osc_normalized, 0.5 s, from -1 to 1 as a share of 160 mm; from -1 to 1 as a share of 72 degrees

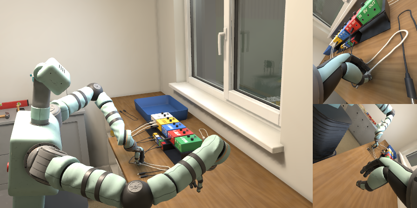R 556 -279 185, 0 0 -100, -14 99 0, 20, tips 13 23 104, 20 56 106, 5 55 105. L 499 302 21, 0 0 -100, -72 -70 0, 8, tips 13 -29 104, 20 -48 105, 5 -50 105. Base. Camera 138 -1240 804, 28 92 -29, 95 -31 -5

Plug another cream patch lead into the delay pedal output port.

[0.000, 0.000, 0.000, 0.000, 0.000, 0.000, 0.51, 0.000, 0.000, 0.000, 0.000, 0.000, 0.000, 0.000, 0.000, 0.000, 0.000, 0.004, 0.660, -0.001, -0.003, -0.119, 1.00, 0.006, -0.044, -0.020, -0.006, 0.026, -0.008, -0.002, 0.026, -0.012, 0.000, 0.000, 0.000]
